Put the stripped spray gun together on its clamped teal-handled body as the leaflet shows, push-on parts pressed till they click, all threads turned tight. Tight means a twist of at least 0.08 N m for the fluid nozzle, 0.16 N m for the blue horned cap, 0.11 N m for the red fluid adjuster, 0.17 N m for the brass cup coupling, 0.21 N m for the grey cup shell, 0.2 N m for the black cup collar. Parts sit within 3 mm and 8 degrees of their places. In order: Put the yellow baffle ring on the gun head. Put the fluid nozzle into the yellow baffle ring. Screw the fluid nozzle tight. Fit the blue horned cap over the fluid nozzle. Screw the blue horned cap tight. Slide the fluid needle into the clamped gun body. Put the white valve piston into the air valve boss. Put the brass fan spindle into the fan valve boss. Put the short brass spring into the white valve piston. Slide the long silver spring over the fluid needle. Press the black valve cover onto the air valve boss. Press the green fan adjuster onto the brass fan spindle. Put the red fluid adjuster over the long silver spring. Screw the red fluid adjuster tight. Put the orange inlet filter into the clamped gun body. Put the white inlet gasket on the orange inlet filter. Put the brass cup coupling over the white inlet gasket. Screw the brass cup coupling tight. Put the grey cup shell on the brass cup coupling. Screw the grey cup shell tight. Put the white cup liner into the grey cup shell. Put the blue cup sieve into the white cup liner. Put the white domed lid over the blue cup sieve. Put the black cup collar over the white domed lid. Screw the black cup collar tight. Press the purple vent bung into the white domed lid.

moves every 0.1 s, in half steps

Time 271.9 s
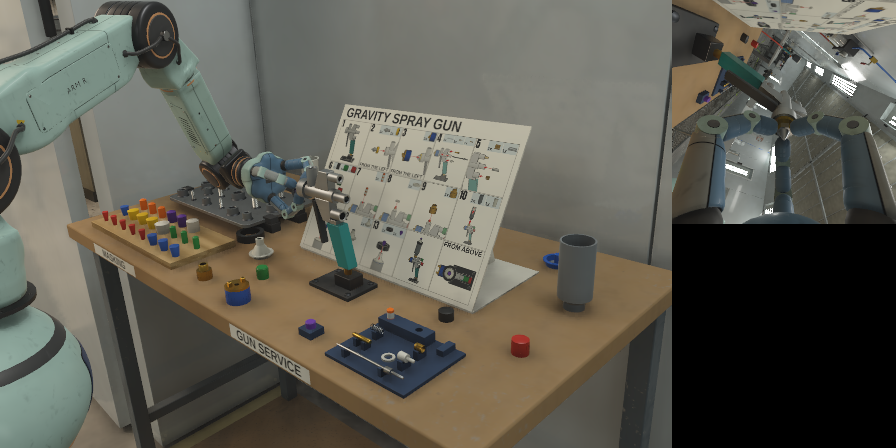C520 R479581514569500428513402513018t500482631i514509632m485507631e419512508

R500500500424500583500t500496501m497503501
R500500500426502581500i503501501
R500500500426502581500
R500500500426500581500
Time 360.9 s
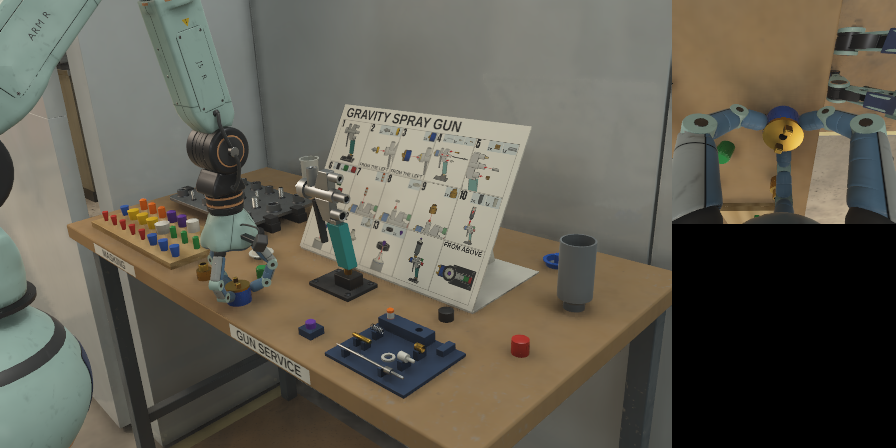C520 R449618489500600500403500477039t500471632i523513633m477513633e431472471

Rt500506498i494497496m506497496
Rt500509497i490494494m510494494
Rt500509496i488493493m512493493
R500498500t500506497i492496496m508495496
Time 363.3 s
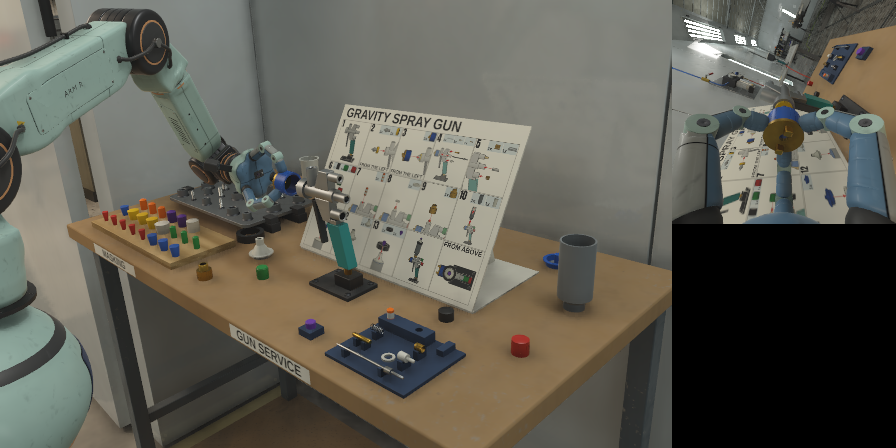C520 R472580521569500428509599509035t500474632i522513632m478513632e415514511

R511502488t500505498i494497497m506496497
R507502493
R504500496i493496497
Rm507495497
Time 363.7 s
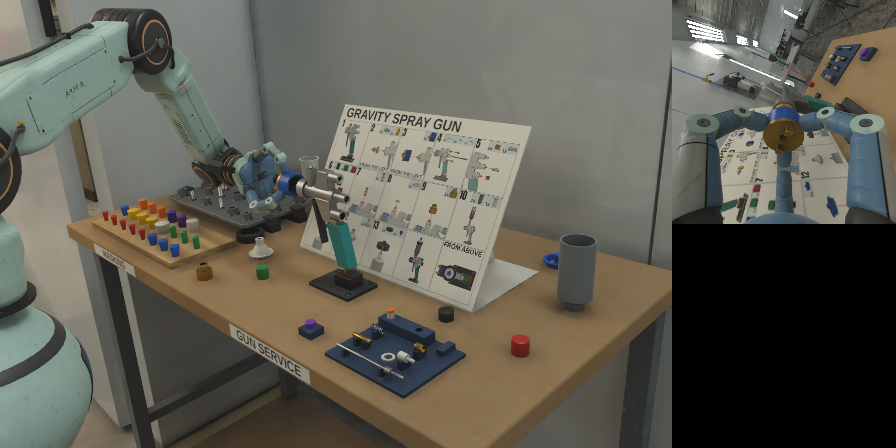C520 R474581519569500428509599508036t500474632i522513632m477513632e416514510

Rt500506497
hold
hold
hold
R504500493501500499500
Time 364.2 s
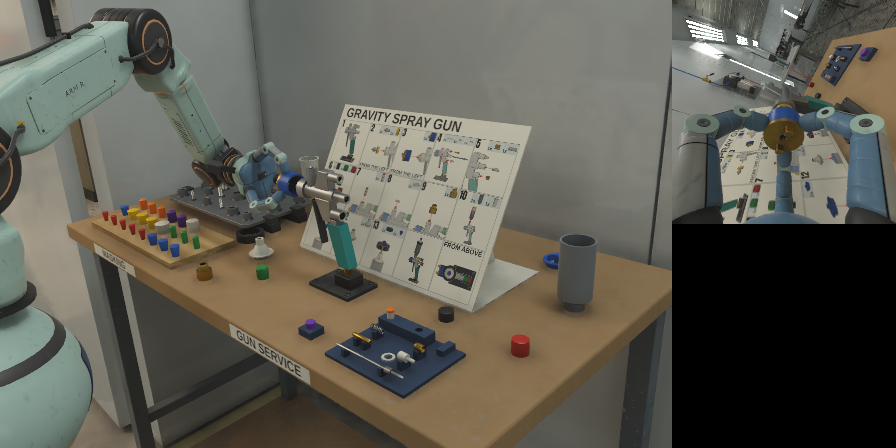C520 R474581519569500428509599508036t500474632i522513632m477513633e416514510

R510500485501500496500
R515500484
R516500485
R515500486
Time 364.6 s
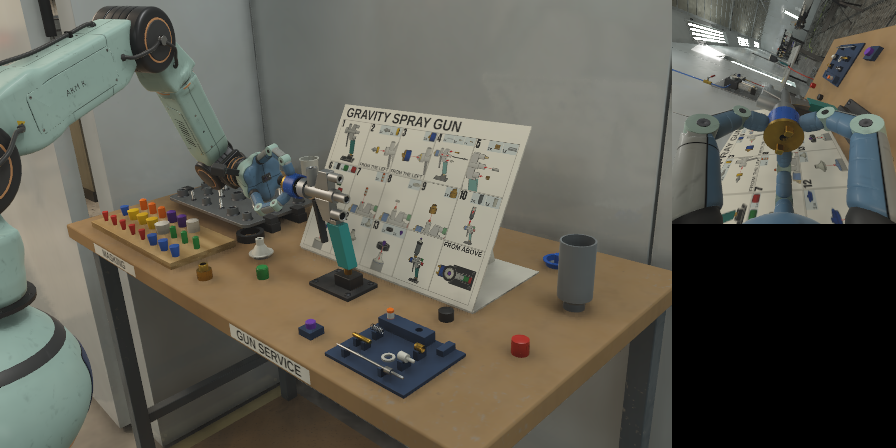C520 R476581516569499428511599509036t500474632i522513632m477513633e418513509

R512500487
hold
hold
R501502499532500467500t500507496i491495495m509495495
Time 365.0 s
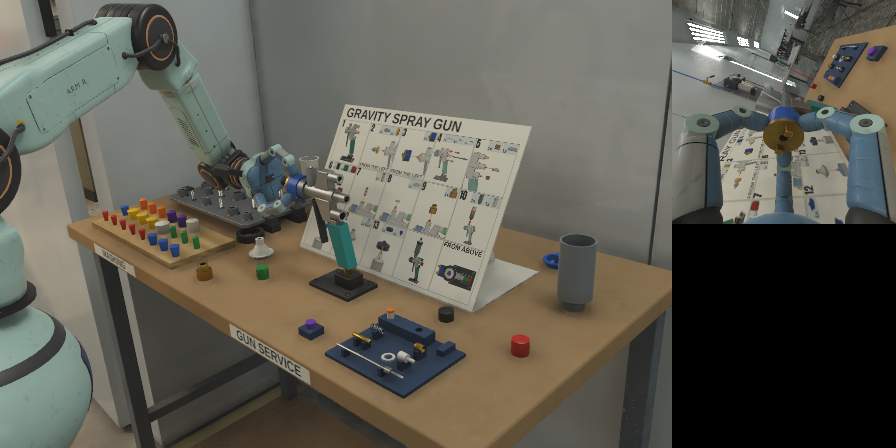C520 R478581514569499428511599509036t500474632i522513632m477513632e419512509

R501502499561500434500t500506497i492496496m508496496
R501500499570500423500t500507497i491496496m509495496
R501500499573500420500t500508496i490495495m510494495
R501502499573500420500t500509496i489495495
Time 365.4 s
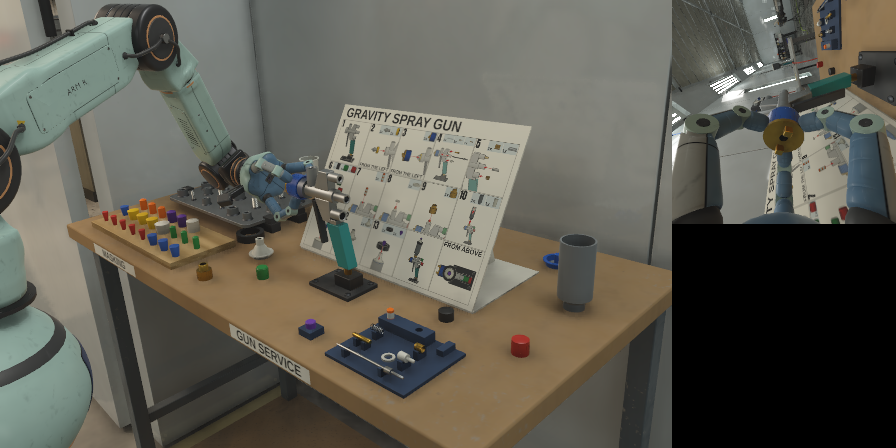C520 R478581514569499427556564553036t500474632i522513632m478513632e419513509

R501502499573502420500
R501500499572502422500m511494495
R501500499572500422500
R501500499573500420500
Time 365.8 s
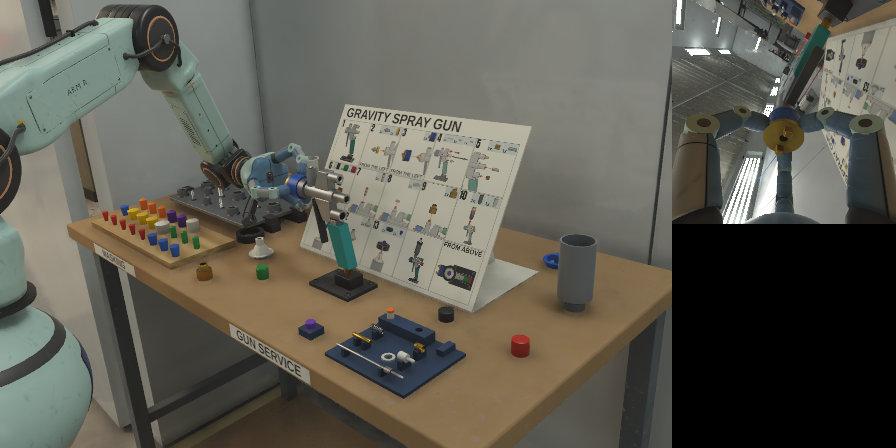C520 R478581514568500426573487567036t500474632i522513632m478514632e419513509

R501500499573500420500
R501500499573500420500t500507496i491495495m509494495
R501500499572500422500
R501500499573500420500
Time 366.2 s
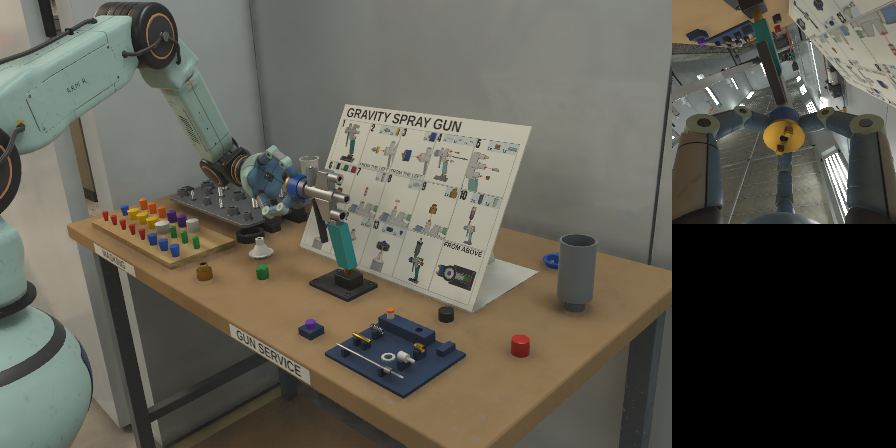C520 R478581514568501427544419539036t500474632i522513632m478514632e419512508

R501502499573500420500t500505497i493496497m507495497
R501502499572502422500t500502499i497499499m502498499
R501500499562502432500t500499500i501500500m499500500
R501500499509500490500t500496500i502501500m497501500
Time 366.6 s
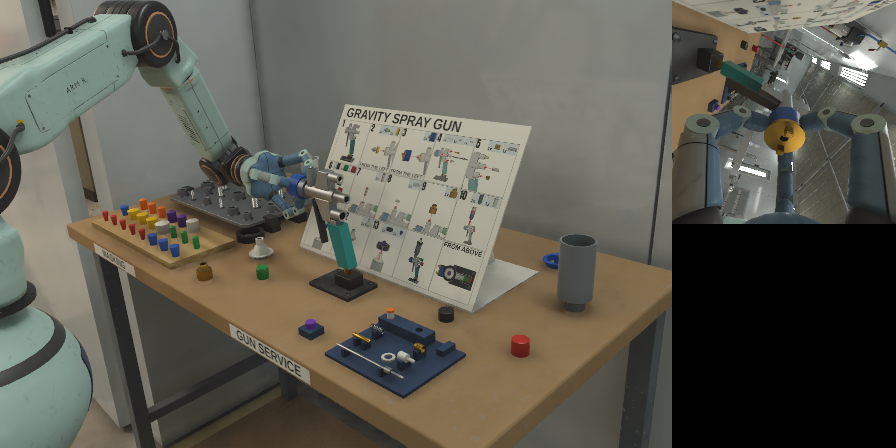C520 R478581514568502427491401488037t500474632i523514632m477515632e419511508

R500500500452498551500t500495500i504502500m496502500
R499500501424498580500t500494502i505502501m495502501
R497500503420498584500t500497502i504502501
R499500501422498586500i502501501
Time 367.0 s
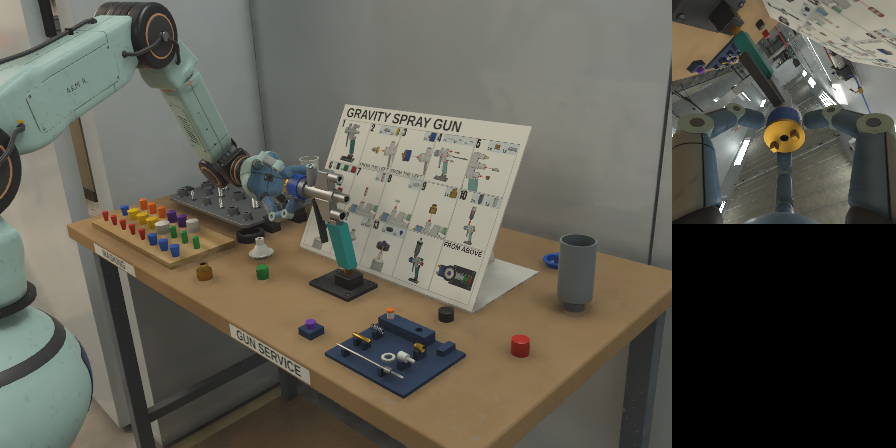C520 R478581514569501427537414534048t500468633i528516633m472516633e419512509

R499500501422498586500
R499500501420500587500
R499500501420500587500
R500500500420500587500
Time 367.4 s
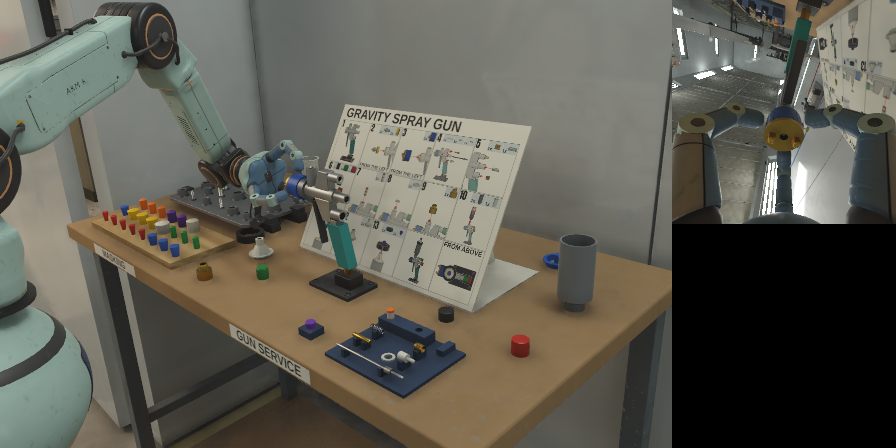C520 R477581515569501428572484568049t500468634i528517633m472516633e419512509

R500500500422500586500
R500500500420500587500
R500500500423498584500
R500500500423498584500
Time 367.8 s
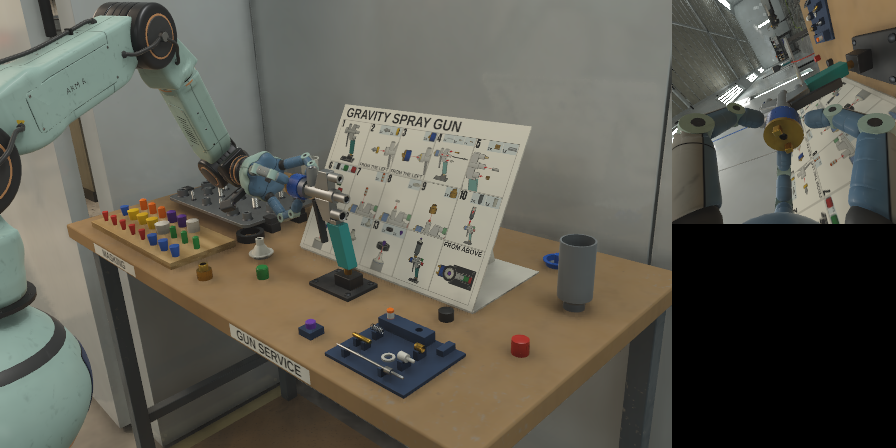C520 R478581515569501428554566552049t500468634i528517633m471516633e419512509

R500500500422500586500
R500500500422500586500
R500502500422500586500
R500500500420500587500
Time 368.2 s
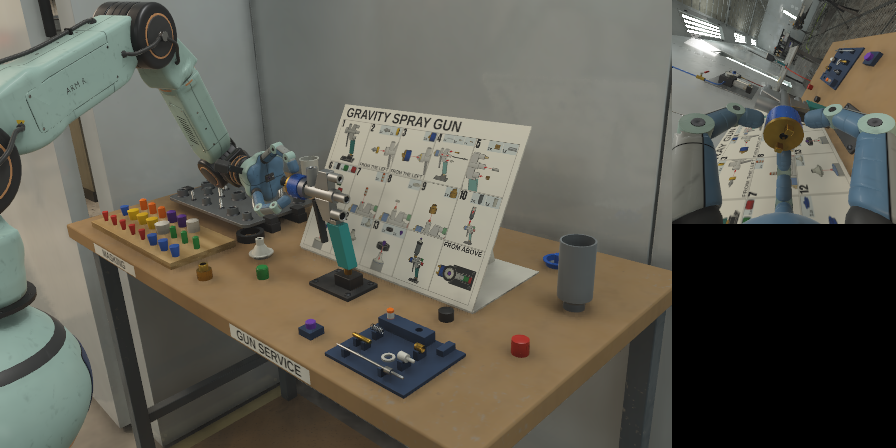C520 R477581515569501428497600499049t500468634i528517633m471516633e419512509

R500500500422498586500
R500500500422498586500
R500500500422500586500
R500500500422500586500
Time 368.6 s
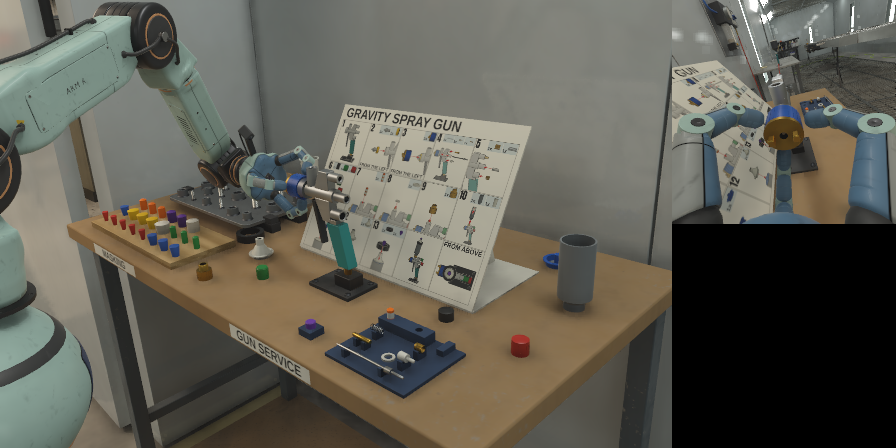C520 R478581515569501427442561446049t500468634i528517633m471516633e419512509

R500500500423498584500
R500500500423498584500
R500500500420500587500t500505499i496497499m505497499
R500500500422500586500
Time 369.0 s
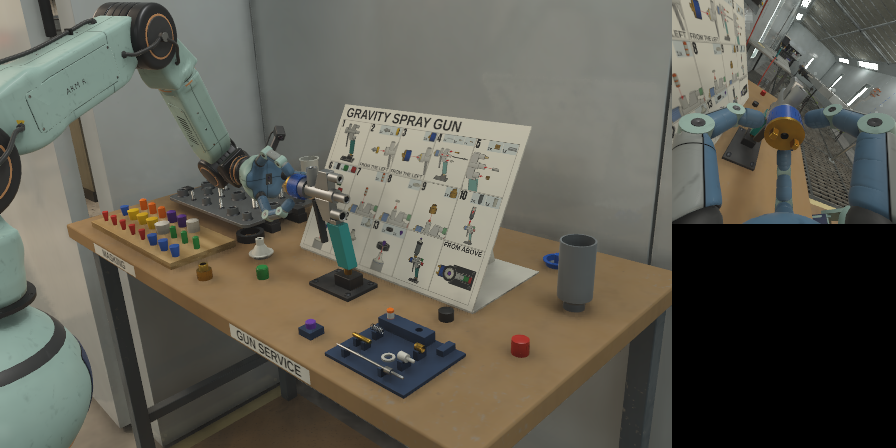C520 R478581515569501427429478433048t500469634i528516633m472516633e419512509

R500500500428498578500
R500500500455498548500t500503500
R500500500485500516500t500505498i496498498m504498498
Rt500508497i492495496m508496496
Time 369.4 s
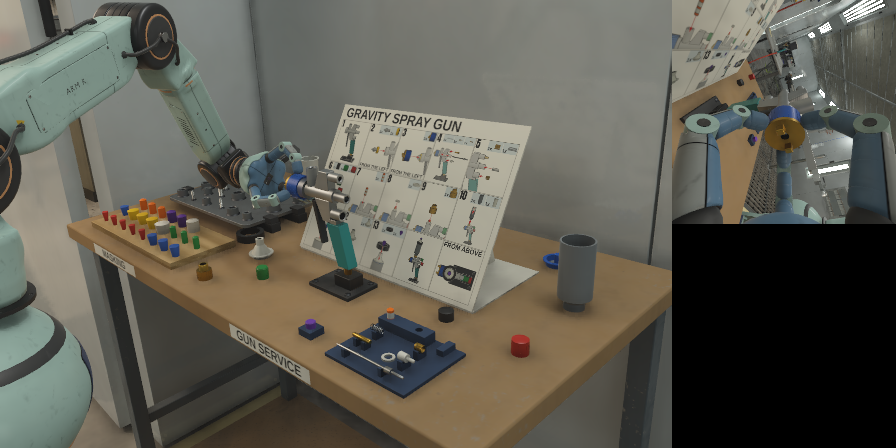C520 R478581515569500428447433449039t500474633i525514632m476514632e419512509

R500500500500500500500t500508496i491495495m509495495
R500500500505500494500i491495496
R500500500530500466500
R499500501558500437500
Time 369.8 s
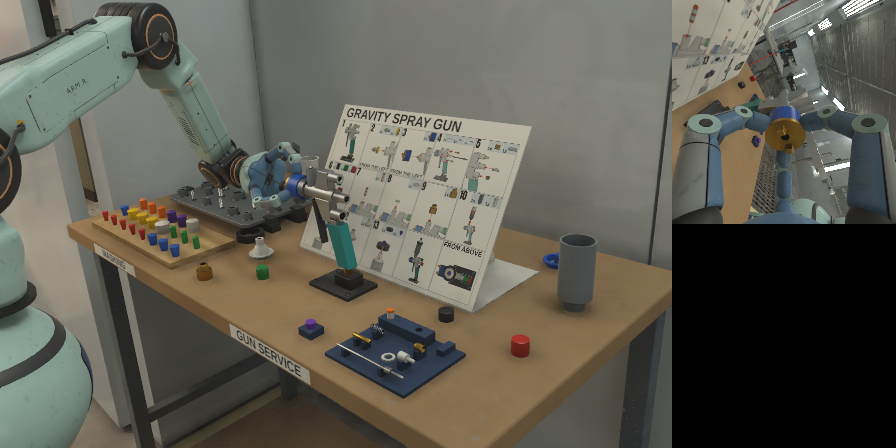C520 R478581515569500428440444443036t500475632i523514632m478513632e419512509

R499500501570500423500t500507497m508495496
R500498500572502422500t500508496i490494495m509494495
R499500499573502420500
R499500499574500419500
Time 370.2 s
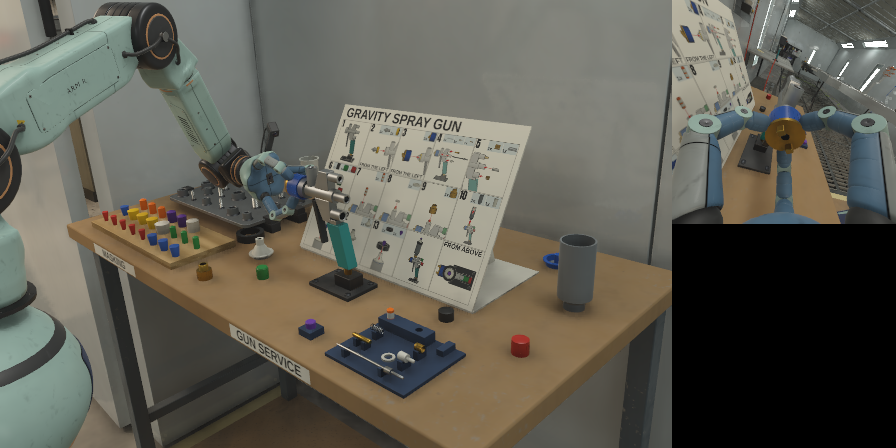C520 R478581515569501428429520433036t500475632i523513632m478513632e419512509

R499500499574500419500
R499500499572502422500
R499500499573502420500
R499500499572500422500
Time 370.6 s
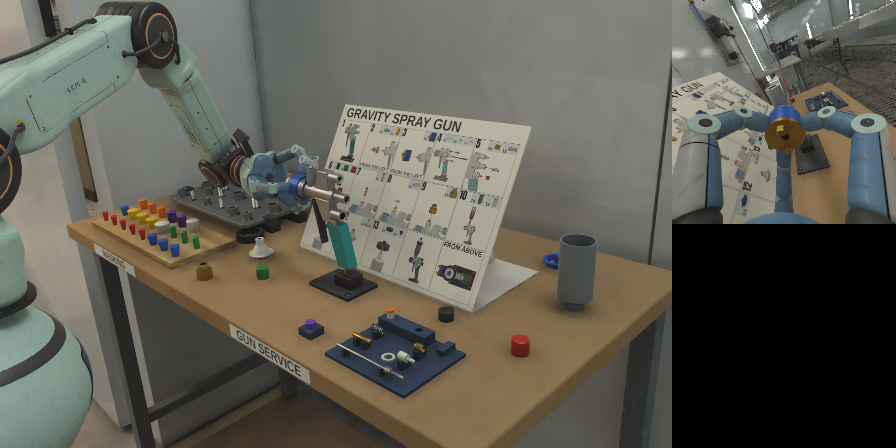C520 R478580515569501428462585464036t500475632i523513632m478513632e419512509

R499500499573500420500
R500500500574502419500
R500500500573502420500
R500500500572500422500
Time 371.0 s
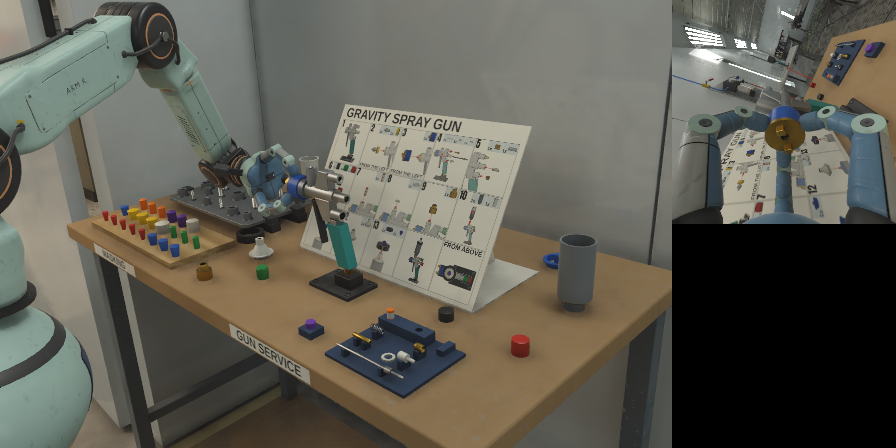C520 R478580515569500427520596519035t500475632i523513632m478513632e419512509

R500500500572500422500
R499500499572500422500
R500502500574500419500
R499502501574500419500
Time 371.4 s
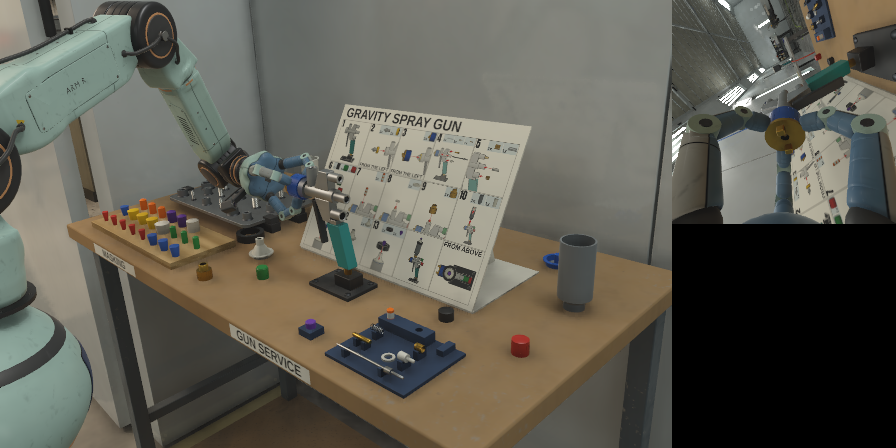C520 R478580514569500428564547561035t500475632i523513632m477513632e419512509

R500500500573500420500
R500500500573500420500
R500500500573500420500
R500500500573500420500
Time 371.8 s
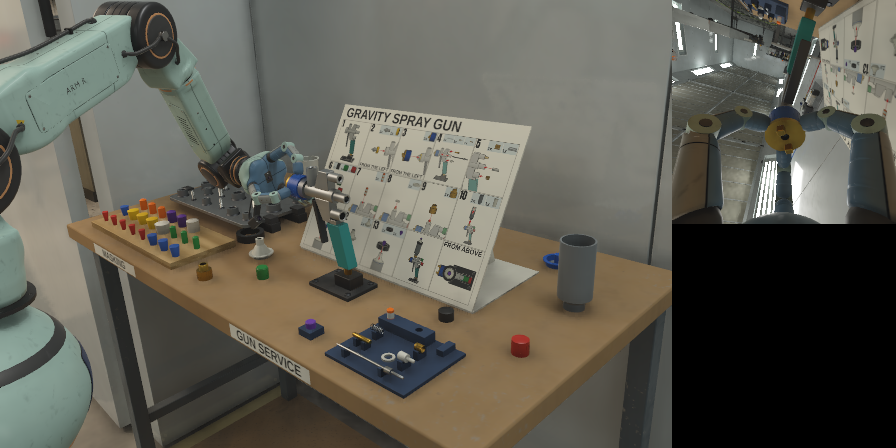C520 R478580514569500428568467565035t500475632i523513632m478513632e419512509

R499500501573500420500
R500500500572500422500
R500500500573500420500
R500500500573500420500t500506497i493496496m507496497
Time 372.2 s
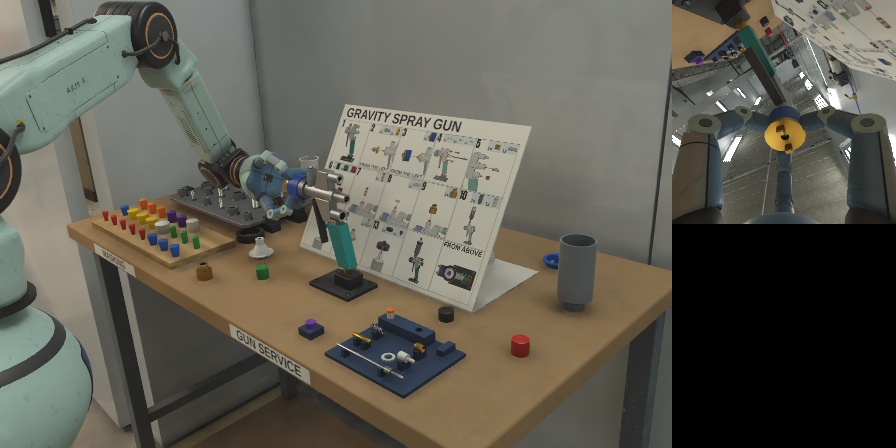C520 R478581514569501428530408527035t500475632i523513632m478513632e419512509

R500500500573500420500t500502499i497498499m502499499
R500500500564500431500t500499500i501500500m499500500
R500500500508500491500t500497500i502502500m497501500
R500500500451500553500t500495500i504503501m496502500
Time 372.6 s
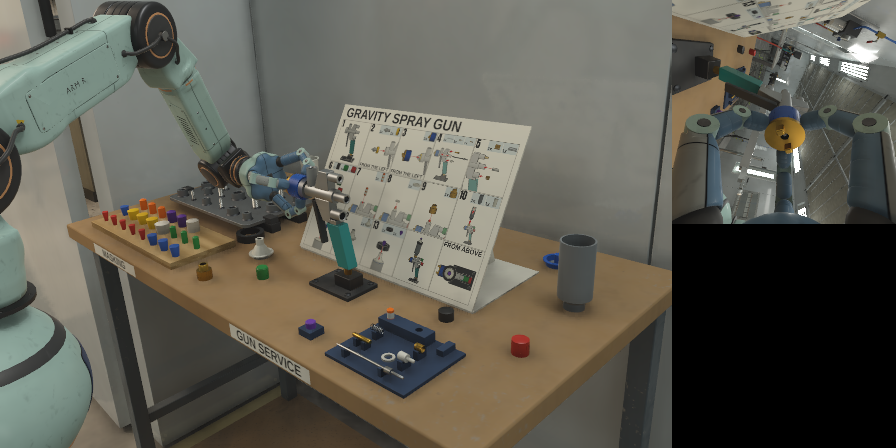C520 R478581514569501428493400493039t500473633i525514632m476513632e419512509

R500500500427500580500t500494501i505503502m495503502
R500500500423500584500i503502501m497502501
R500500500423500584500i501500500
R500500500420500587500
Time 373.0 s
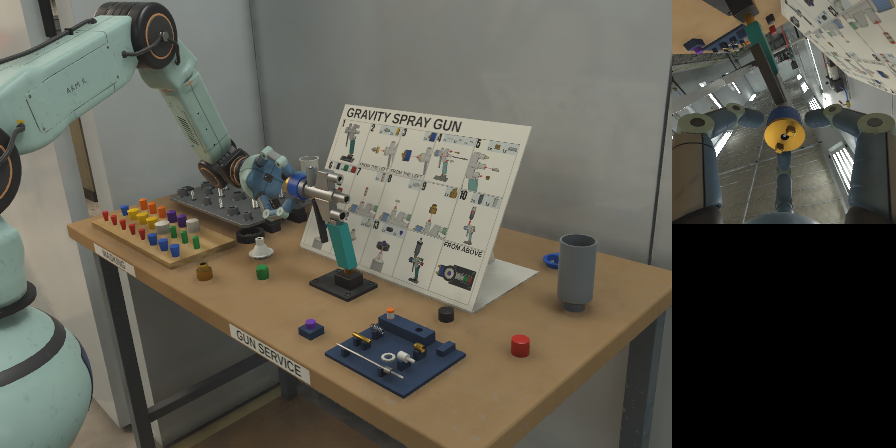C520 R478581514569500428549427547049t500467634i528516633m472516633e419512509

R500500500422500586500
R500500500422500586500
R500500500422500586500
R501500501422500586500
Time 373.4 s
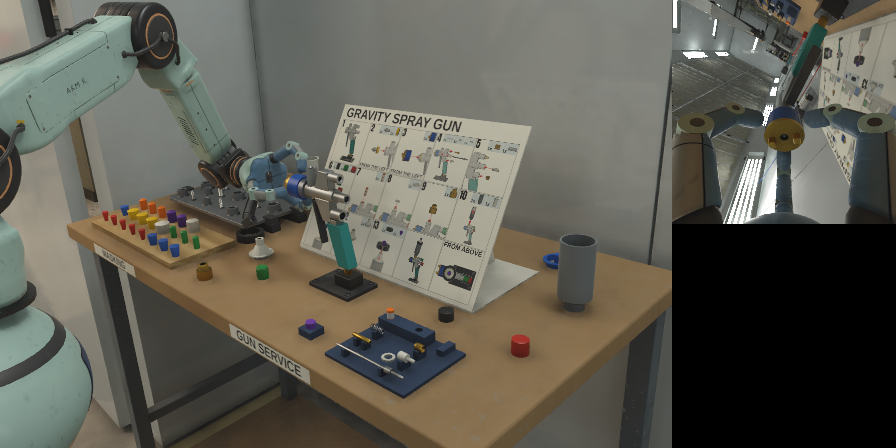C520 R478581514569500428572505569049t500467634i528516633m472516633e419512509

R501500501422500586500
R500502500422500586500
R499502499423500584500
R500500500422500586500
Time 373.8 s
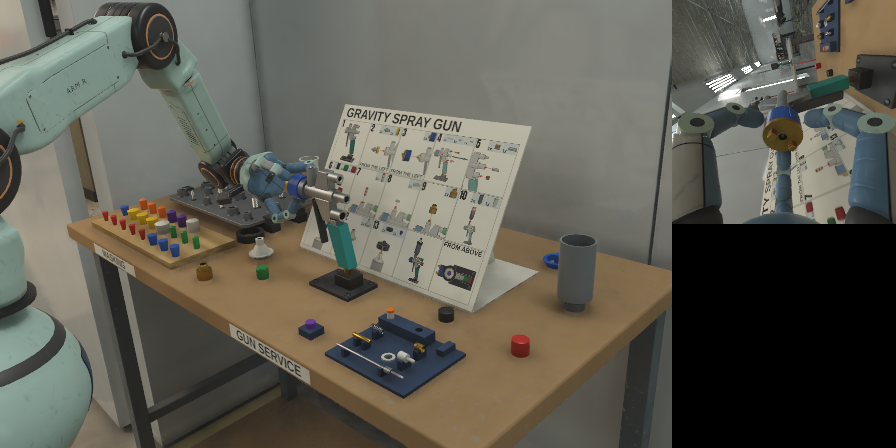C520 R478581514569500428543580541049t500467634i528516633m472516633e419512509

R500498500422500586500
R500500500420500587500
R500500500423500584500
R500500500422500586500
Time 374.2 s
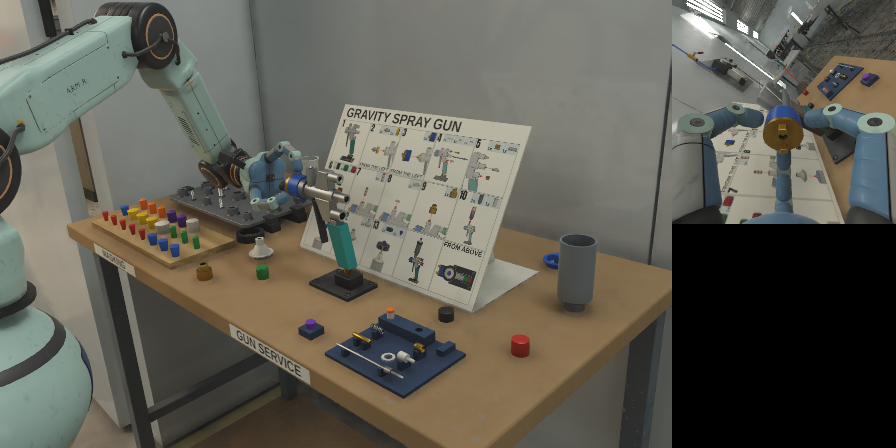C520 R478581514569500427482597483049t500467634i528516633m472516633e419512509

R500500500422500586500
R500500500420498587500
R500500500422498586500
R500500500422500586500
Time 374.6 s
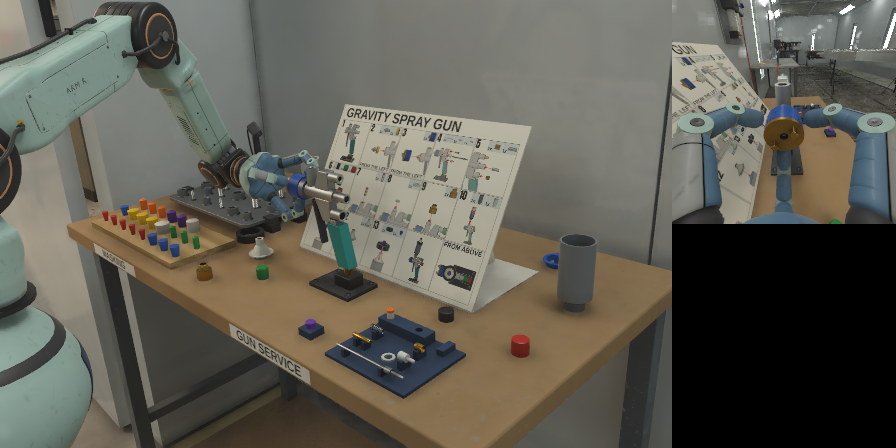C520 R478581514569500428435543438049t500467634i528516633m472516633e419512509

R500500500422500586500
R500500500422500586500t500505499i495498500m504498500
R500500500422500586500
R500500500426500581500m505497499
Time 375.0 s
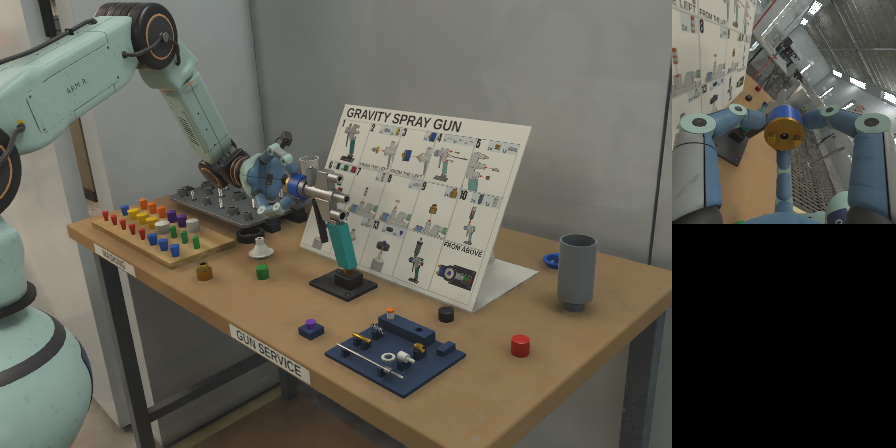C520 R478581514569500427434457438042t500471633i525515633m475515633e419512509

R500500500456500549500t500504500i496498500m504498500
R500500500485500516500t500504499i497498498m503498498
Rt500507497i493495495m507497496
Rt500509496i489492493m511495494
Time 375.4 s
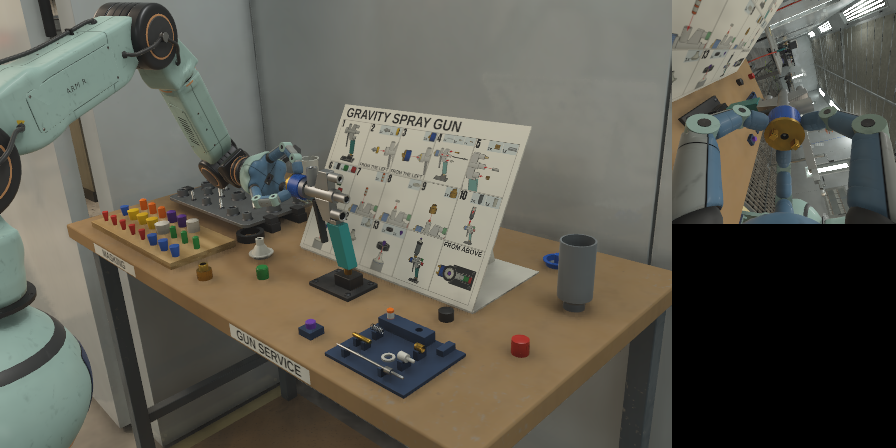C520 R478581514569500427446433449038t500474633i523515633m477513632e419512509

R499500501505500494500t500508496i491493494m509496495
R499500501533500465500t500506497i493494496m507497496
R499500501562500432500i492494495m507496496
R499500501576500417500t500507497i490494495m508495496
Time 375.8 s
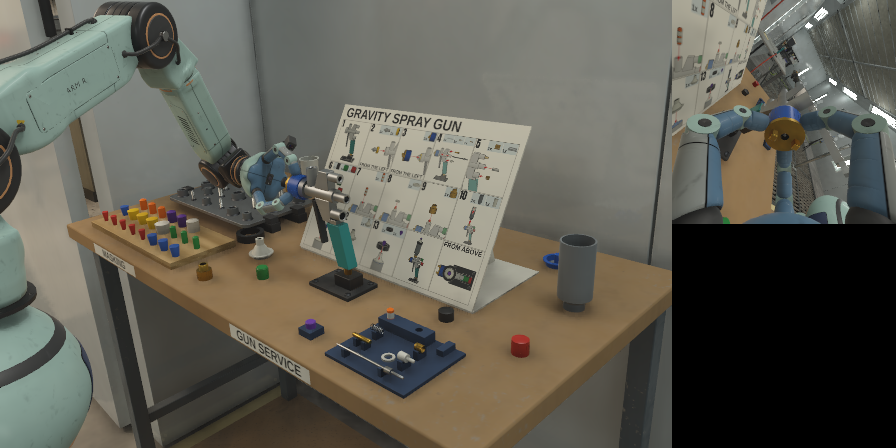C520 R478581514569501428433463436037t500474632i524514632m478513632e419512509

R499500501578500414500t500508496i489494494m509495495
R499500501580500413500m509494495
R499500501580502413500i489493494
R499500501578502414500
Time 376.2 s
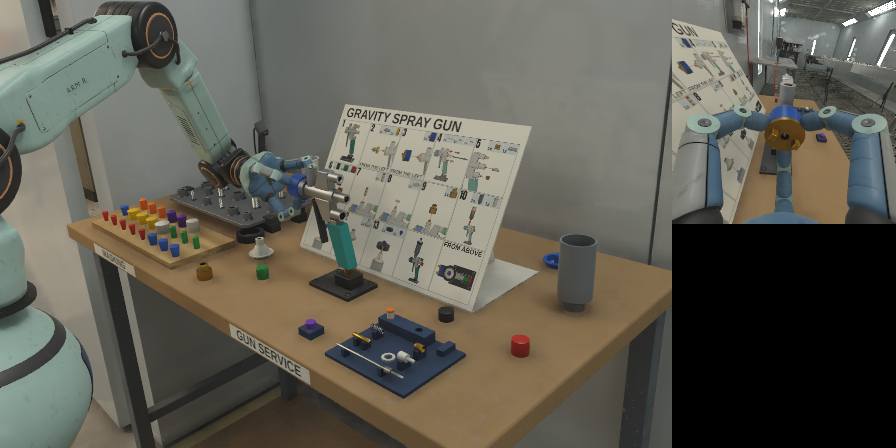C520 R478581514569501428437549440037t500474632i523514632m478513632e419512509

R499500501577502416500
R497500500577500416500
R497500500578500414500
R497500500580502413500
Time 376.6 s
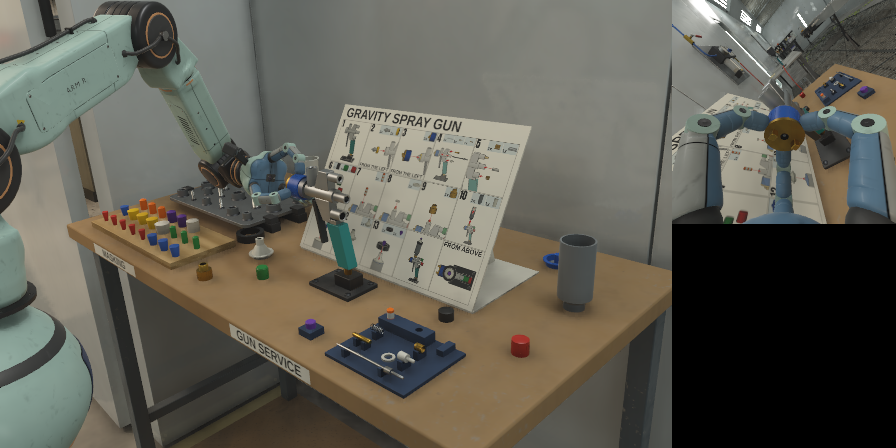C520 R478580514569501428487598488037t500474632i523514632m477512632e419512508

R499500501578502414500
R499500501578500414500
R497500500577500416500
R497502500577500416500
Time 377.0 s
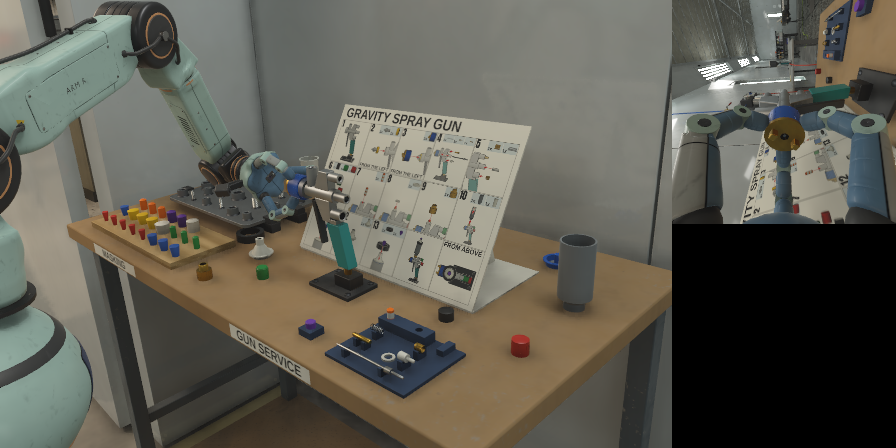C520 R478580514569500428546577544037t500474632i523514632m477513632e419512508

R497502500578500414500
R497502500580500416500
R499502501581500414500
R499502501577502416500t500509495m510496495
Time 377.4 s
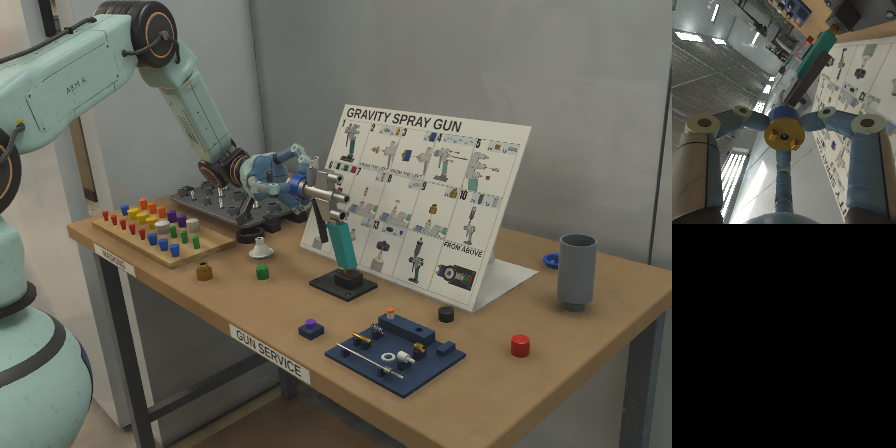C520 R478580514569501428572500569037t500474632i523514632m477512632e419511508

R499502501580502413500
R499502501580500413500
R499502501577500416500
R499502501577500416500
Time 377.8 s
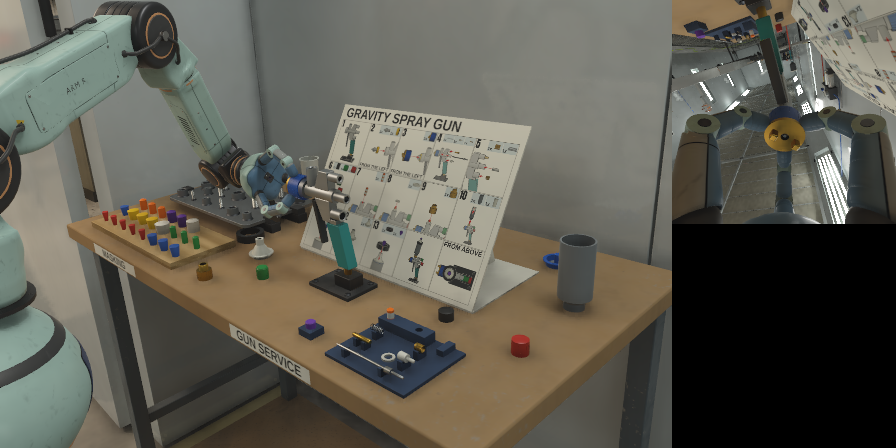C520 R478580514569501427546422543036t500474632i523514632m478513632e419512508

R499502501577500416500t500506497i492495496m507496496
R499500501578500414500t500502499i497498499m503499499
R500500503569500425500t500499500i501500500m499500500
R500500503513500485500t500497500i502501500m497501500
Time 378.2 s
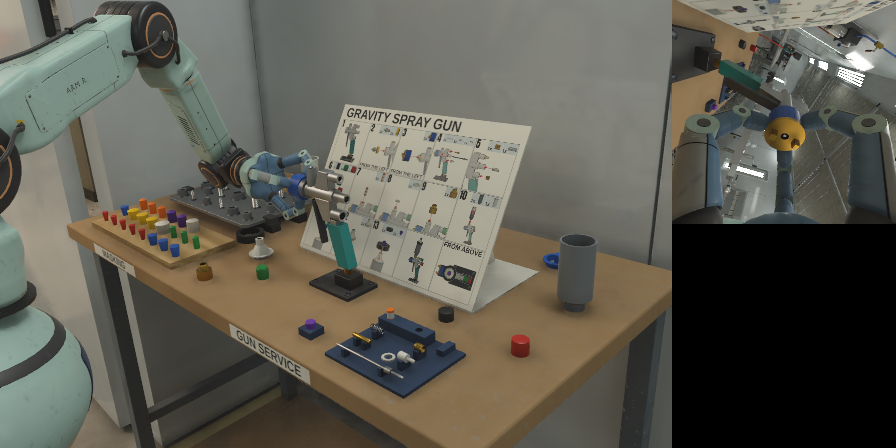C520 R478581514569501428490401490039t500473633i524514633m477514632e419512508

R500500500453500550500t500495500i504503501m496502500
R500500500427500580500t500495501i504502501m496503501
R500500500420500587500i503501500m497502501
R500500500420500587500i501500500
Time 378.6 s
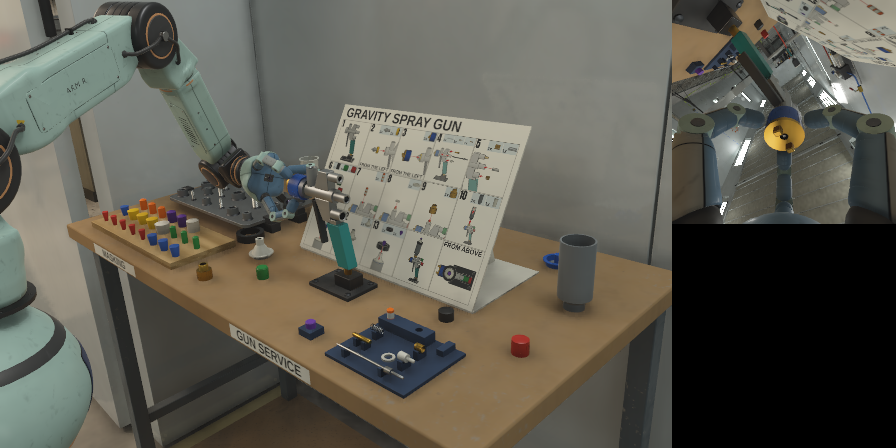C520 R478581514569500428536413534048t500468633i528517634m473516633e419512509

R500502500420500587500
R500502500423500584500
R500500500423500584500
R500500500422500586500
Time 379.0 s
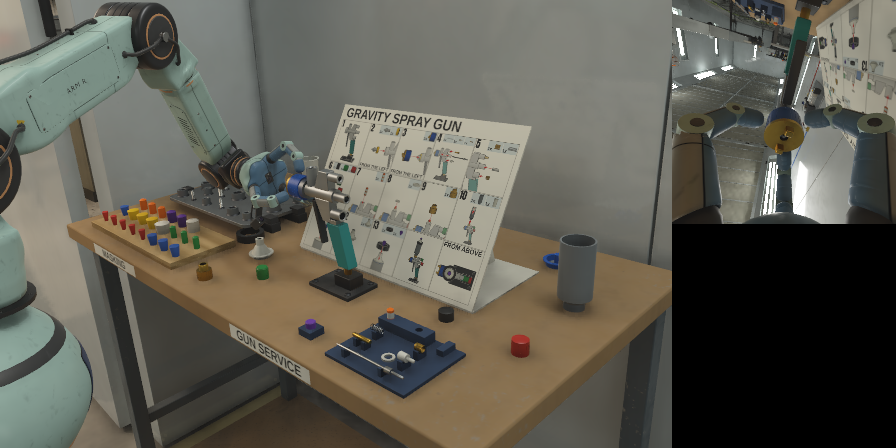C520 R478581514569500428571483568049t500467634i528516633m472516633e419512509

R500500500422500586500
R500500500422500586500
R500500500420500587500
R500500500422500586500
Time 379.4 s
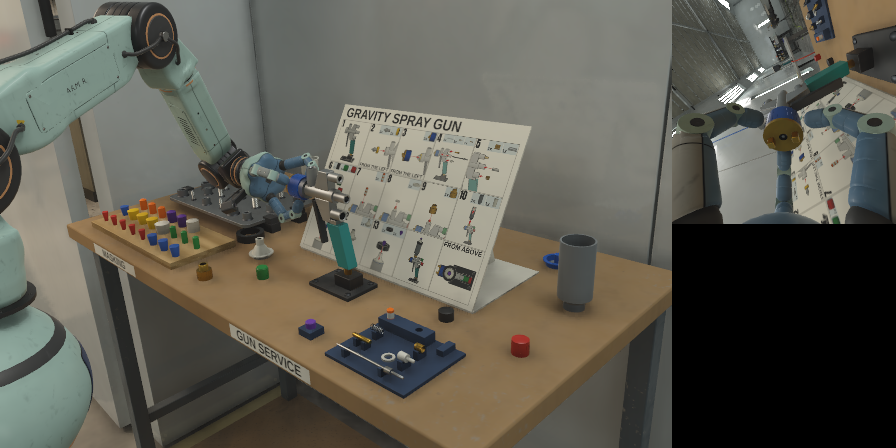C520 R478581514569500428555565553049t500467634i528516633m472516633e419512509

R500500500420500587500
R500500500422500586500
R500500500422500586500
R500500500423500584500
